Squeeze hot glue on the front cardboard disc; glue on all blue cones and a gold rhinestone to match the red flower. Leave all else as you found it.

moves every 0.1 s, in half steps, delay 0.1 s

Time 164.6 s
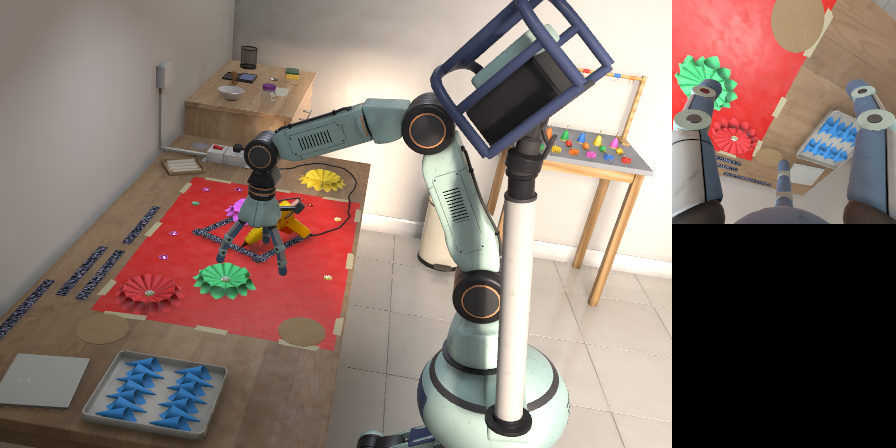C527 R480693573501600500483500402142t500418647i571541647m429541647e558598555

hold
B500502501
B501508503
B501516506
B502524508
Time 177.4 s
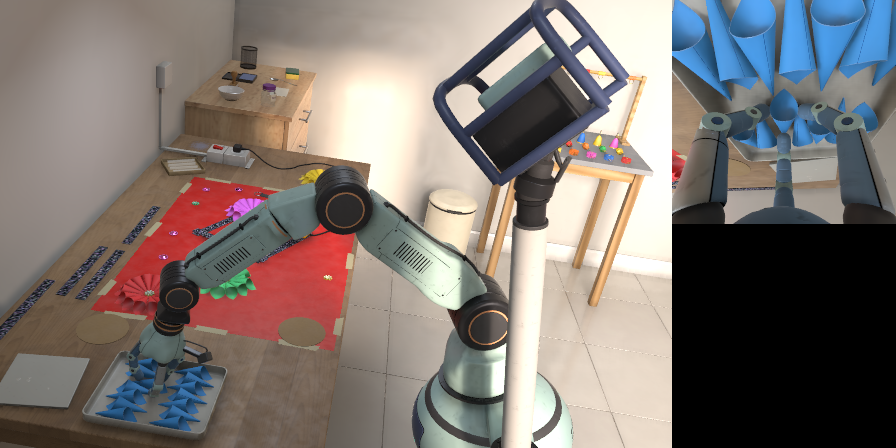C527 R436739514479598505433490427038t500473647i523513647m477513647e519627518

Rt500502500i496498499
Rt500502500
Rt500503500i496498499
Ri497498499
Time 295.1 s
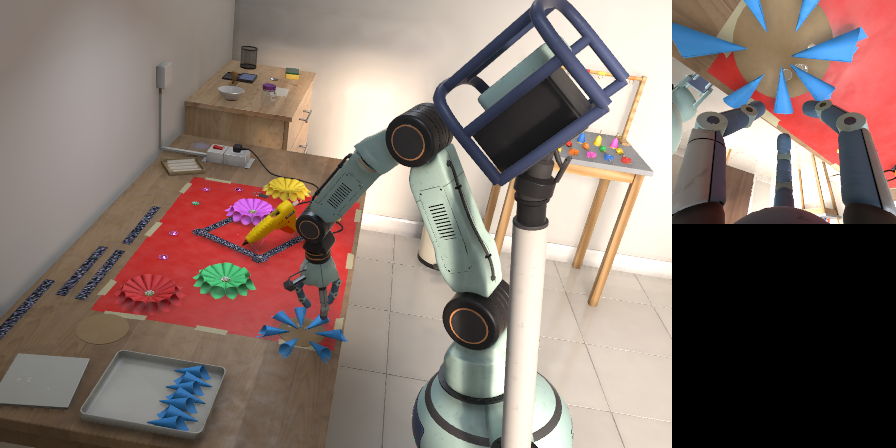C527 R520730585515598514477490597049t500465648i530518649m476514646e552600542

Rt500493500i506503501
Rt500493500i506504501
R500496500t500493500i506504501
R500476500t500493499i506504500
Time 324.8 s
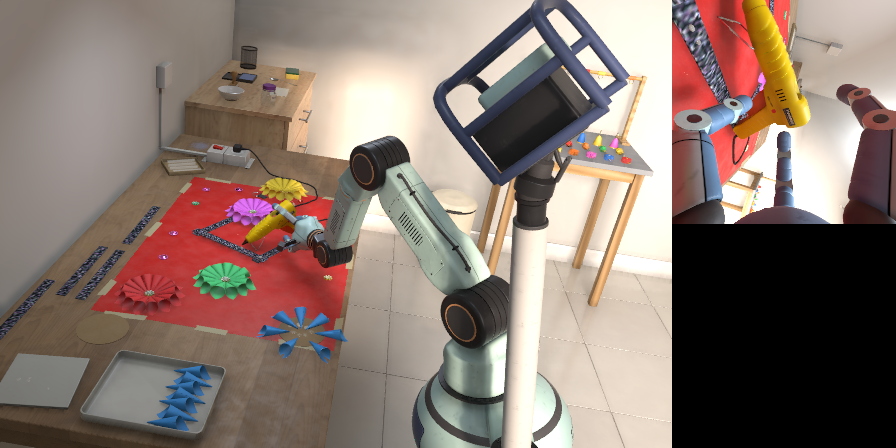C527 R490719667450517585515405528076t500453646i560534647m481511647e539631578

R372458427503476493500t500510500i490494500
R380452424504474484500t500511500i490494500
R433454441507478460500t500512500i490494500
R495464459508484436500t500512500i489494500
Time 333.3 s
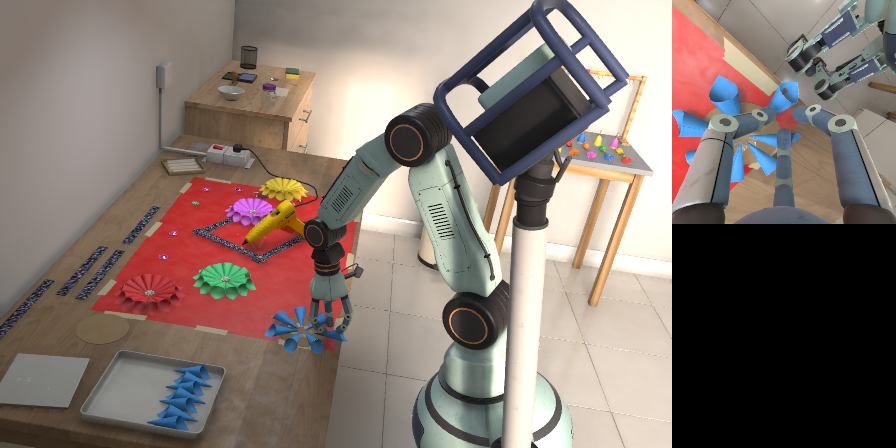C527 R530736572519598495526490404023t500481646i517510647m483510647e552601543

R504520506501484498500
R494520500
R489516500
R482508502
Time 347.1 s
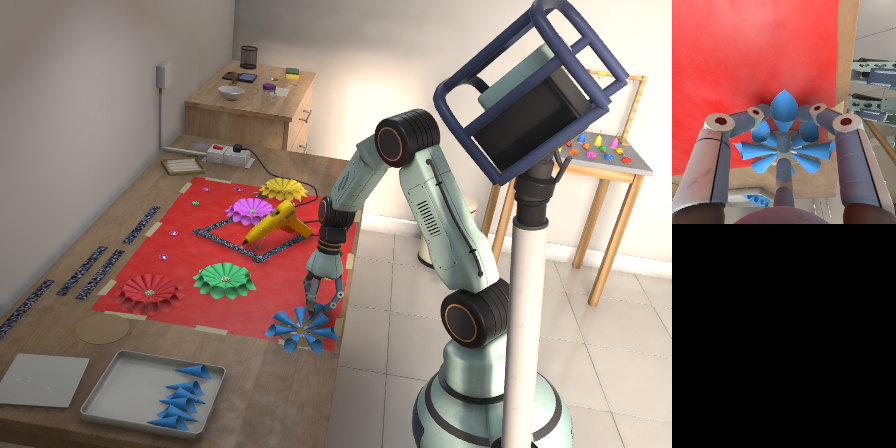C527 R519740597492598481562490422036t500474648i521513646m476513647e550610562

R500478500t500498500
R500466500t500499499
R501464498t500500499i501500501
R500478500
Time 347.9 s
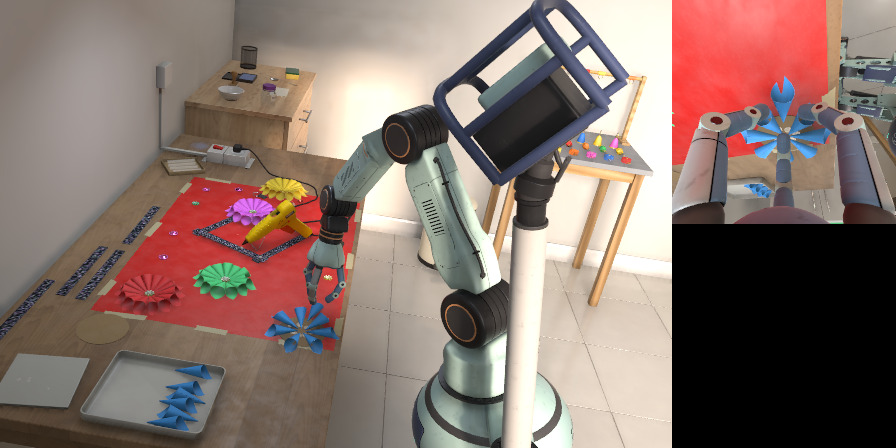C527 R519732597492598481562490422039t500472647i523514647m476513647e553606559

R495482491500494500500t500512500i490494500m511494500
R478470470503484499500t500512500i489493500m511494500
R458466442503474497500t500502499i497498499m503499499
R438476413503460497500t500506498i492495497m508496497
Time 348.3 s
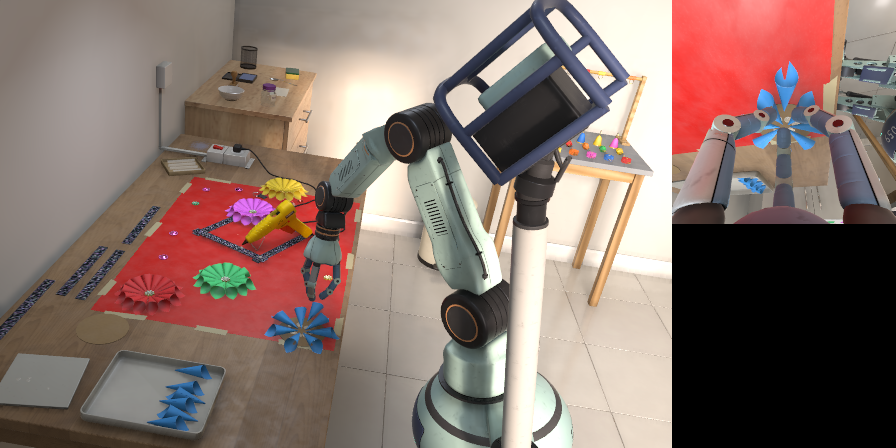C527 R514727591495598482570491430017t500483647i514508647m486508647e553603552

R425490397503448497500t500502499i497498499m503499499
R417496385503438497500t500506499i493496498m507496498
R417500383501432496500t500507498i492495496m508495496
R416502381499426493500t500501501i501500501m500500501
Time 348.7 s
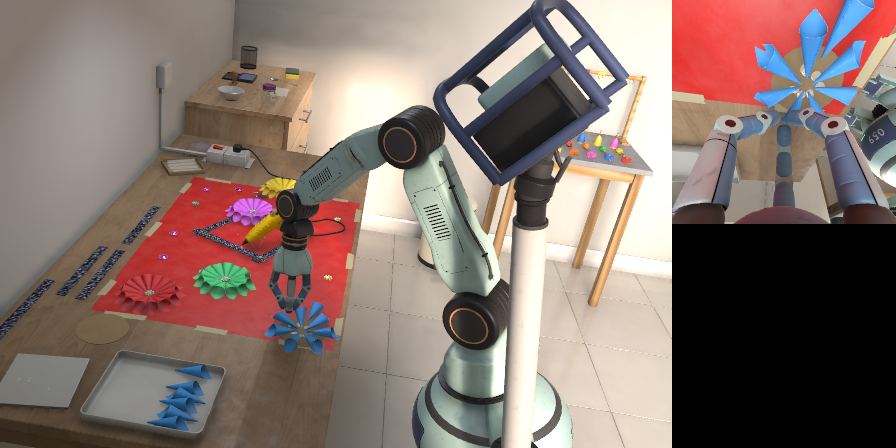C527 R497725567506599485594490467005t500488645i508505644m492505644e547603542

R414502382497424492500t500499500i499500500m500500501
R414500382494424493500t500496502i504503503m495503503
R416500382492426493500t500499501m497502502
R416500382488430491500m498501501
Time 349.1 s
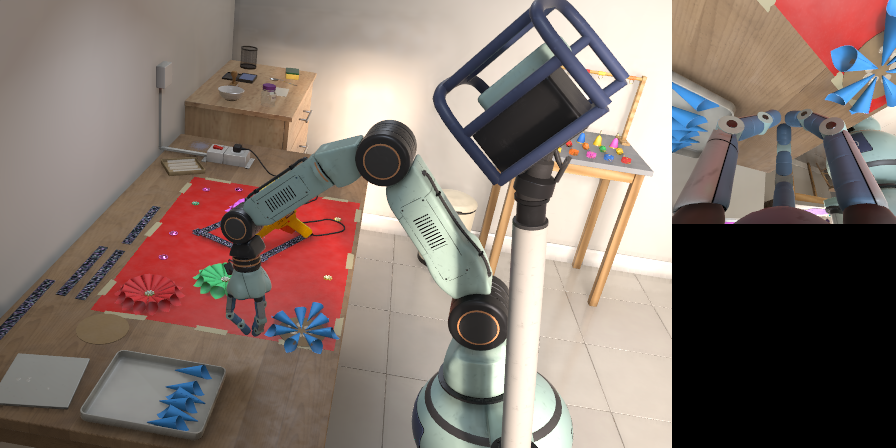C527 R478725541520598490596483524009t500487646i510506646m489506646e534611533

R414502382487432490500
R418504386486438492500
R423510392488446493500
R438524413490458494500
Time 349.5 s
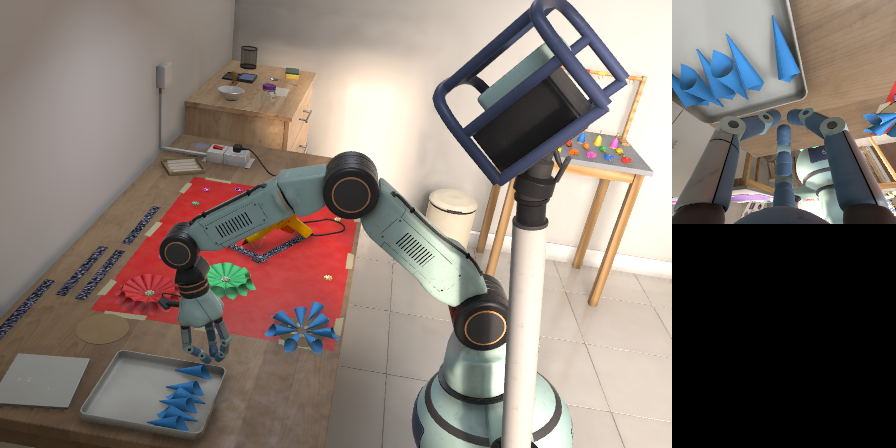C527 R460726516531595494572481567009t500487646i511506647m489506647e519627522

R457536440491472496500
R478532470494486498500
R491522490
R498510499499500502500
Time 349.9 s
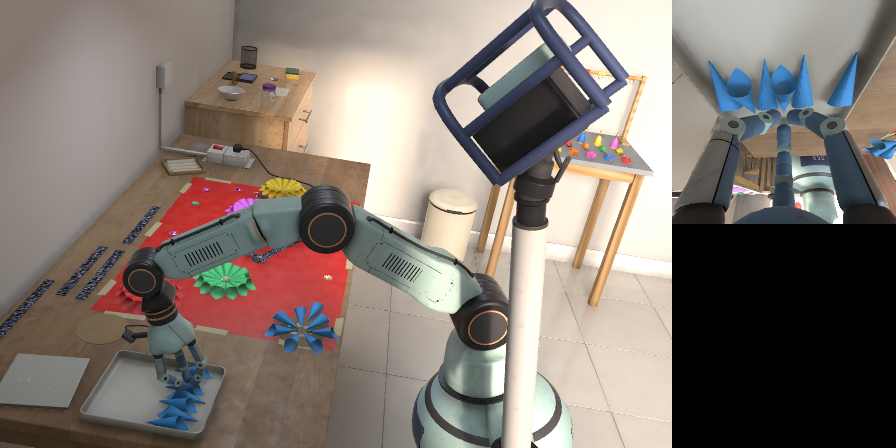C527 R454732507534594494561482577009t500487646i511506647m489506647e512638518

hold
hold
R499514502498496499500
R499526502498490499500
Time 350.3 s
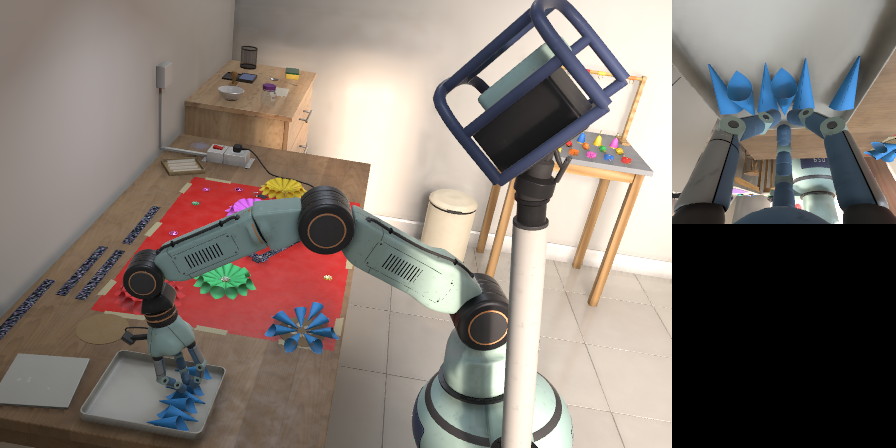C527 R454734507534594494560483578009t500487646i511506647m489506647e512639518

R495520502
R488506502
R482500502
R478500502
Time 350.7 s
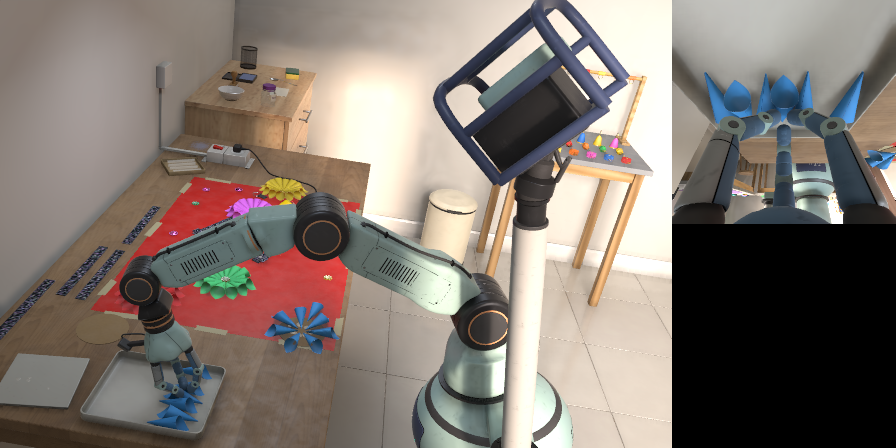C527 R452736508534594495558483580009t500487646i511507647m489506647e510643518

R475500503
R477500504
R482500502
R488502502
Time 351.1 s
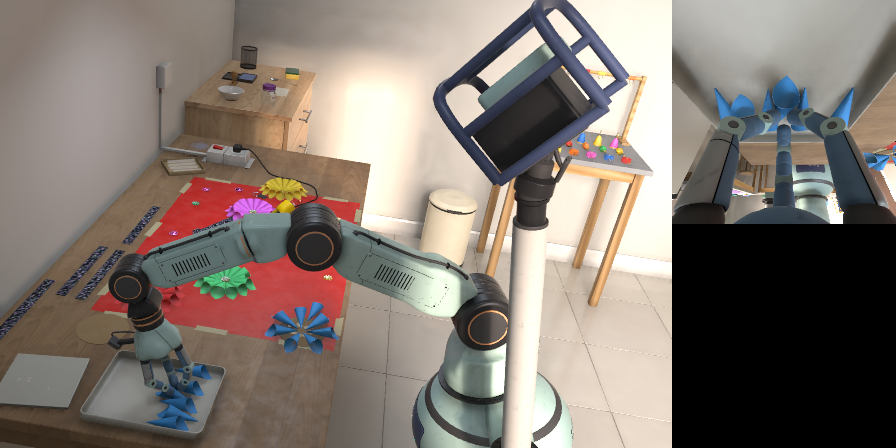C527 R447736508534594495558483580009t500487646i510507646m489506647e508648518

R494500500
hold
R500500500
hold
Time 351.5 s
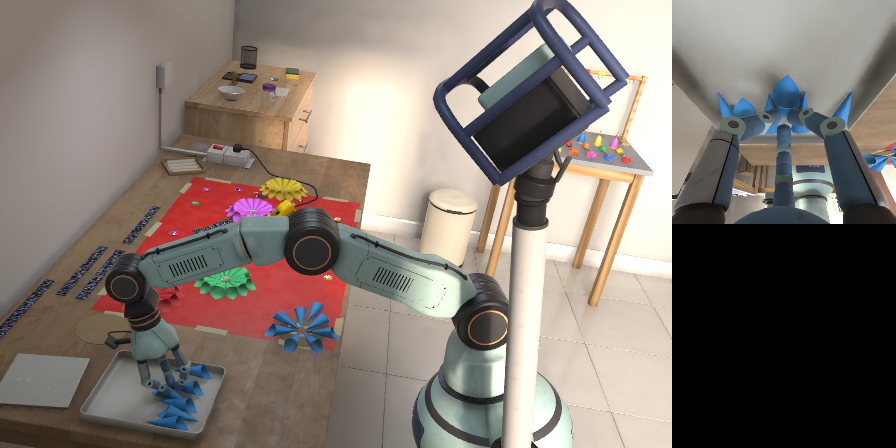C527 R446736508534594495558483580009t500487646i511507647m489506647e507650518

hold
R500494500t500494500i506503500m495503500
R502486501t500486500i513507500m488507500
R520480508500498504500
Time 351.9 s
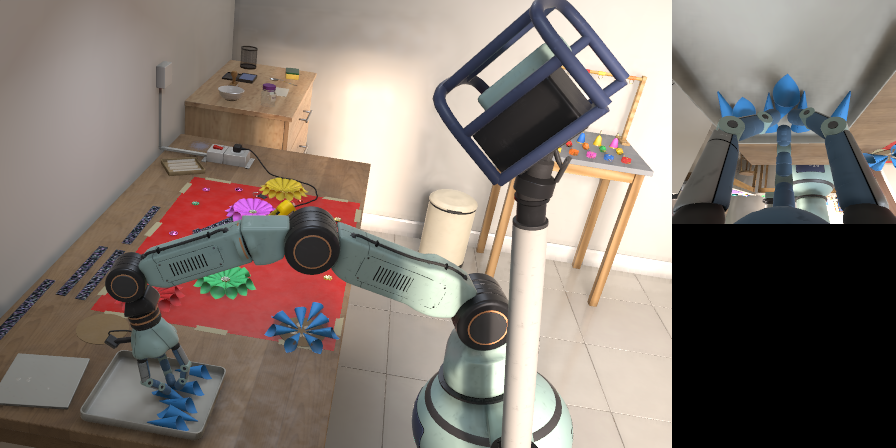C527 R447735509534594495558483580019t500482647i515509646m485509646e508648518

R541478516503496510500t500491500
R552484521502496512500
R549498522502496512500
R533506515501498507500
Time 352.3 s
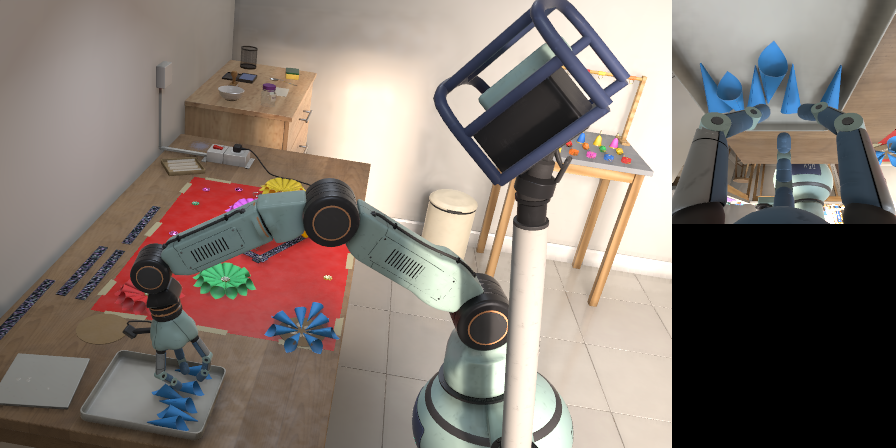C527 R456732513526596497557487581037t500473647i523513647m477513647e517631520

R516506509
hold
hold
hold
R504512500
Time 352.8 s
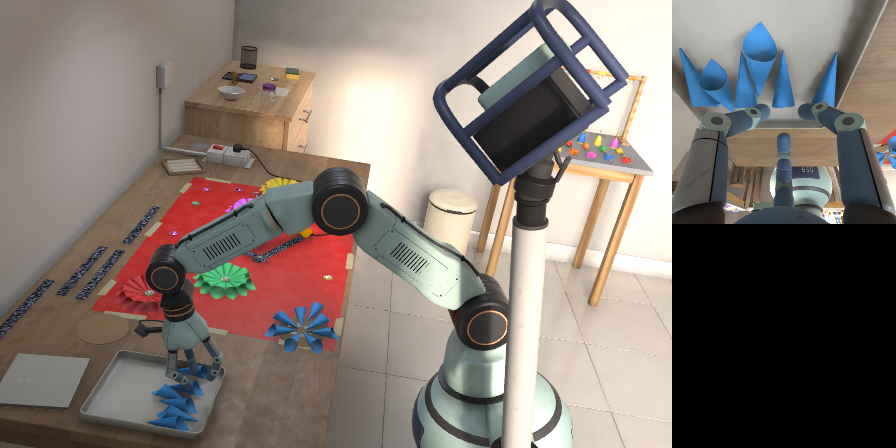C527 R458733514526597497557487581038t500473647i524514647m477513647e518629520

R506524500
R504526501
R500522500
R500516500
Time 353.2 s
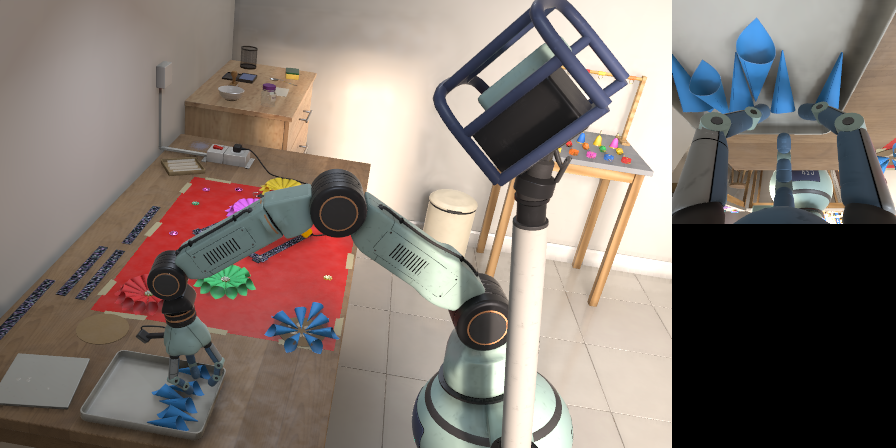C527 R459737514526597497557487581038t500473647i524514647m477513647e517631520

R500508500
hold
R500500500
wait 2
Rt500502500i499499500
Ri496498499
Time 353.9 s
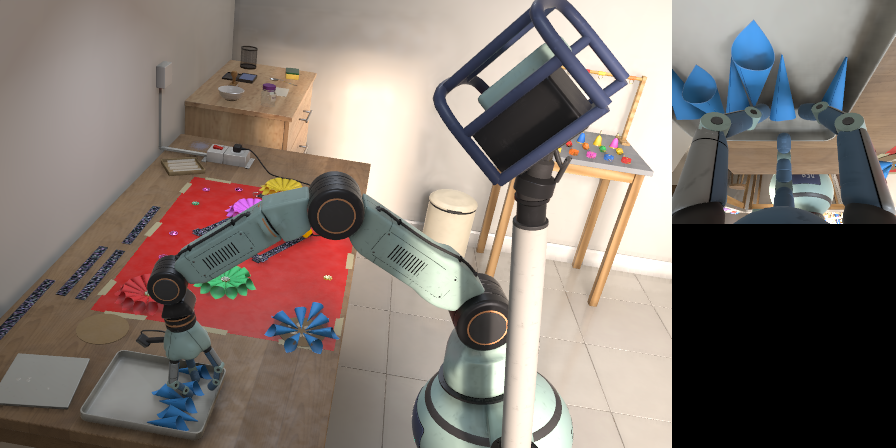C527 R459739514526597497557487581038t500473647i524514647m477513647e516631520

Rt500502500
Rt500502500
Rt500502500i497498499
Rt500502500i497498499
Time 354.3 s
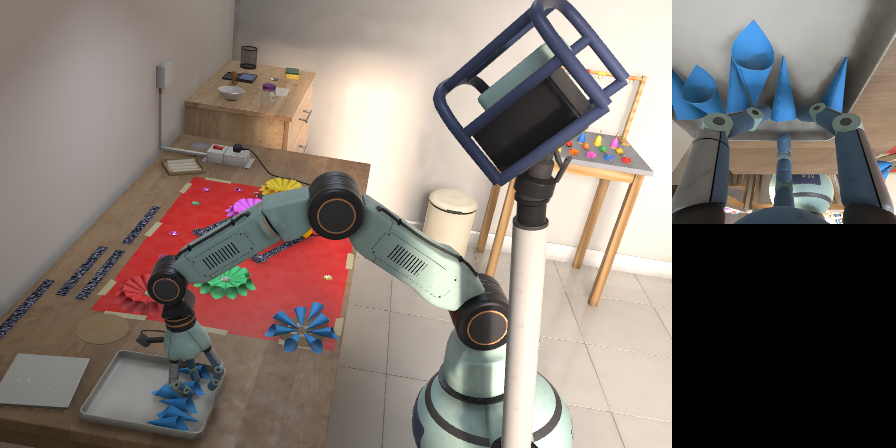C527 R459739514526597497557487581034t500475647i520512646m477513647e516631520

Rt500502500
Ri497497499
Rt500502500
hold
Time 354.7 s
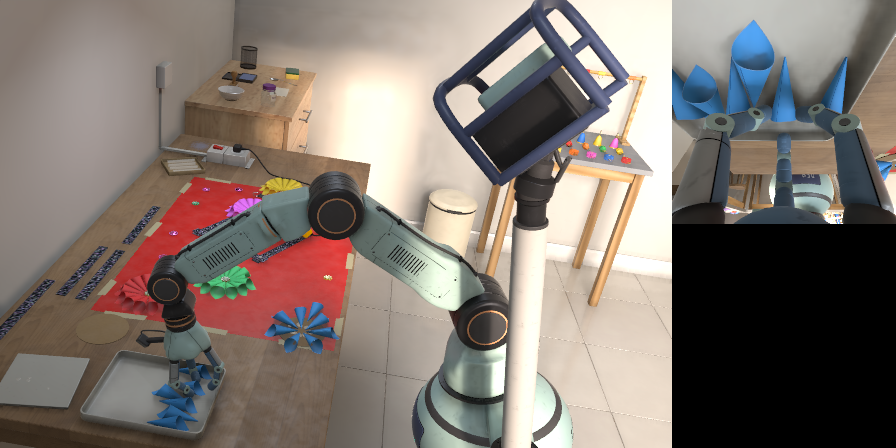C527 R459739514526597497557487581033t500476647i519512646m477513647e516631520

Rt500503500i499498499
hold
hold
R500492500
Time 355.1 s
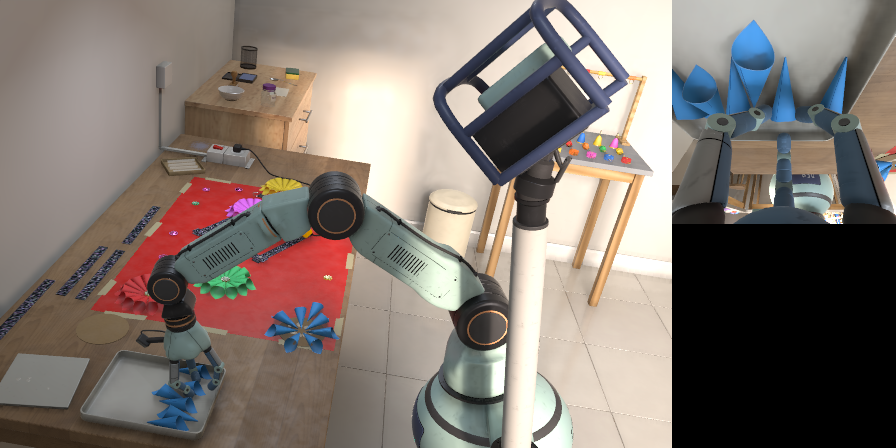C527 R459739514526597497557487581032t500477648i519512646m477513647e516631520

R500482500
R502466501
R507452505
R526448526500496500500
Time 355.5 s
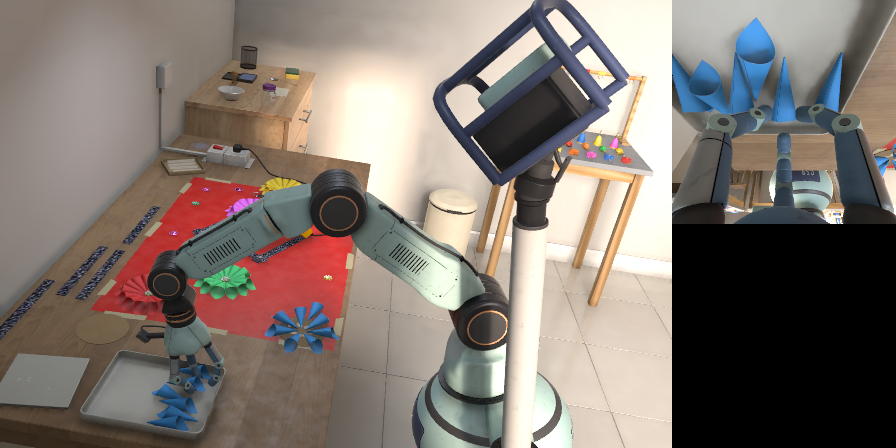C527 R459733514526597497557487581032t500477648i519512646m477513647e519627521

R550456548500492500500
R576472569500490500500
R593490585500488500500
R602498595500484500500
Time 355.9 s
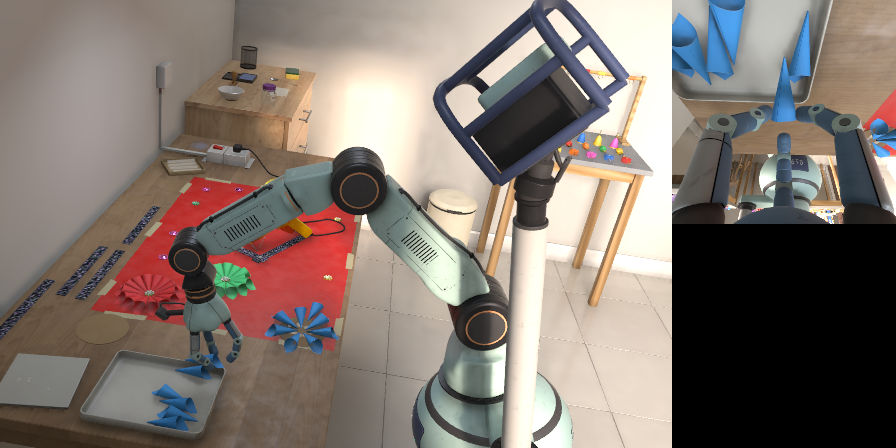C527 R472726526525597499552488585032t500477648i519512646m477513647e531614526

R604498595501482498500
R607500599503482499500
R607500599503480499500
R607500599501480498500
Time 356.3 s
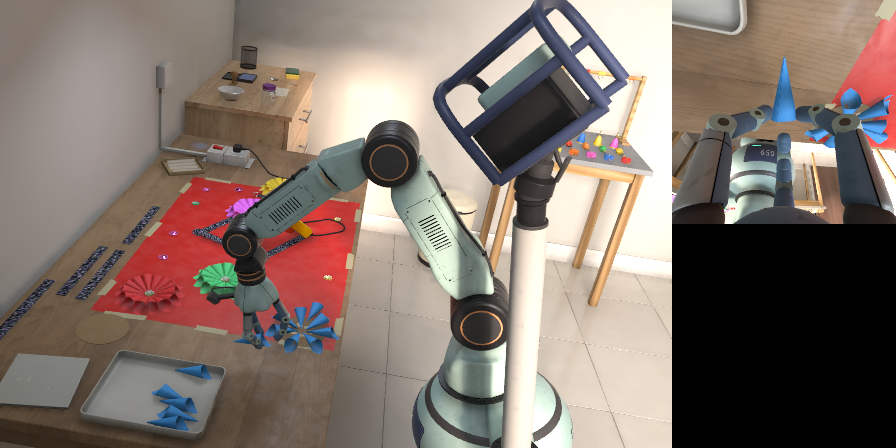C527 R495725547524597502541488591032t500477648i519512646m477513647e544604533

R607500599501480498500
R607500599503482499500
R603502597503482499500
R597508592503484497500
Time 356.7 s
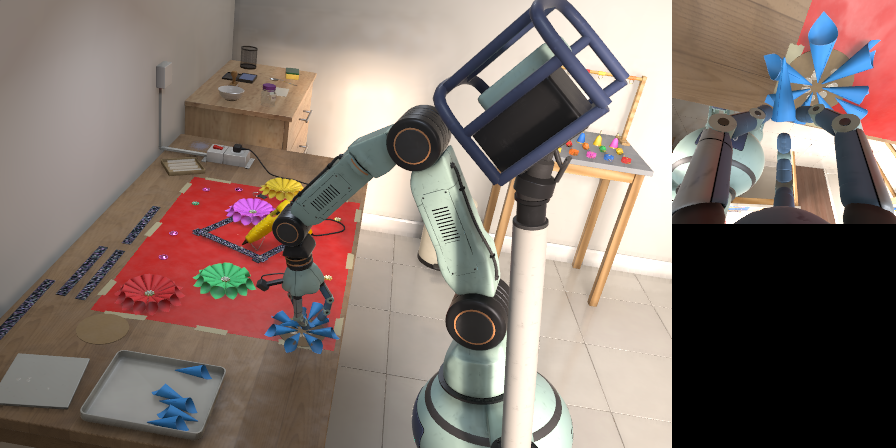C527 R519725568524597505528488595032t500477648i519512646m477513647e555598537

R588518582501486496500
R561538557501490498500
R532552532503494499500
R512544513503496499500
